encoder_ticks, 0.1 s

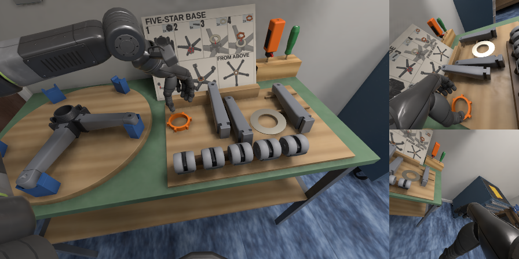R joints 127 88 -61 127 -79 105 -139, 327 -360 255, 0 0 -100, 100 0 0, 96, tips 15 -12 123, 21 106 124, 4 106 125, -13 107 122, -28 104 102. L joints 128 62 -106 112 93 -65 34, 497 230 120, -12 -4 -99, -94 34 10, 52, tips 15 -13 125, 21 -80 126, 4 -81 125, -12 -81 121, -27 -82 109. Torso joints 172. Base. Head 22 39. Camera 161 32 430, 60 29 -74, 36 -93 -7
3492,3046,1353,3495,1147,3240,464,96,15,-12,123,21,106,124,4,106,125,-13,107,122,-28,104,102,3508,2752,847,3326,3101,1312,2430,52,15,-13,125,21,-80,126,4,-81,125,-12,-81,121,-27,-82,109,172,0,0,2048,2296,2488

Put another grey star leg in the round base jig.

3494,3045,1355,3493,1149,3243,464,96,15,-12,123,21,106,124,4,106,125,-13,107,122,-28,104,102,3477,2643,854,3264,3129,1371,2398,52,15,-14,124,21,-80,126,4,-81,125,-12,-81,121,-27,-82,109,171,0,0,2048,2295,2488
